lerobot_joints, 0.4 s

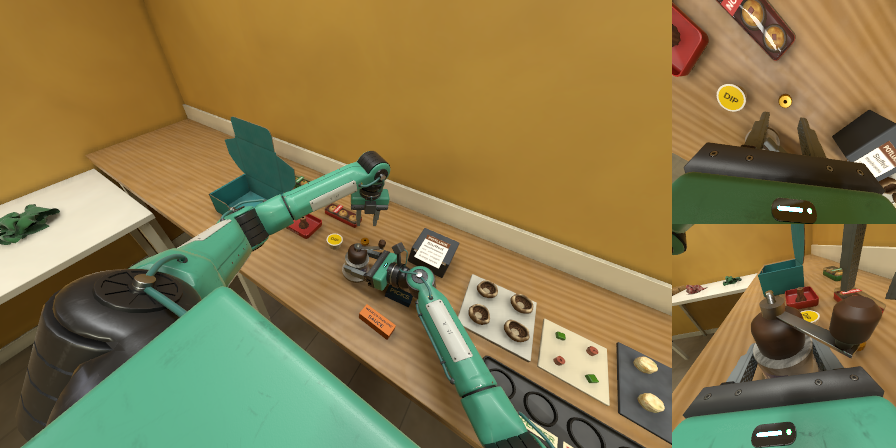R joints 33 -7 -52 64 -90 45 -75, 544 288 58, -3 97 -25, 100 3 0, 73. L joints 49 38 -43 84 -126 102 65, 661 325 113, 3 2 -100, 58 -81 0, 42. Torso joints 775. Base. Head 37 44. Camera 123 52 689, 57 42 -70, 60 -80 0
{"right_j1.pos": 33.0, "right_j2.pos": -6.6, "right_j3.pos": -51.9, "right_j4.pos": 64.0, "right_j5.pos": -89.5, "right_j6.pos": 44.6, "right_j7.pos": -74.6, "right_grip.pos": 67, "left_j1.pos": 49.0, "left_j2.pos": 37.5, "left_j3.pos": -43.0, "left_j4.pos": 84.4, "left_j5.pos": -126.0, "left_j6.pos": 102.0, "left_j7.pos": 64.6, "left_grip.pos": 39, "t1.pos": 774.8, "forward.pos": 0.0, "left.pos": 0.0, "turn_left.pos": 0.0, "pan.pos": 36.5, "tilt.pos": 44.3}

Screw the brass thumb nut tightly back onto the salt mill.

{"right_j1.pos": 32.9, "right_j2.pos": -6.5, "right_j3.pos": -51.9, "right_j4.pos": 64.4, "right_j5.pos": -89.6, "right_j6.pos": 44.5, "right_j7.pos": -74.7, "right_grip.pos": 59, "left_j1.pos": 46.2, "left_j2.pos": 35.5, "left_j3.pos": -44.5, "left_j4.pos": 78.2, "left_j5.pos": -127.8, "left_j6.pos": 96.0, "left_j7.pos": 64.3, "left_grip.pos": 39, "t1.pos": 775.1, "forward.pos": 0.0, "left.pos": -0.1, "turn_left.pos": 0.0, "pan.pos": 36.5, "tilt.pos": 44.3}
